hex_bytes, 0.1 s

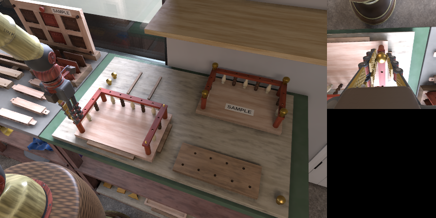R -376 675 530, 0 100 0, -94 0 35, 26. Camera 1623, -4 77 63, 100 5 0

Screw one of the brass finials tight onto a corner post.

7FA804801800800800E5C
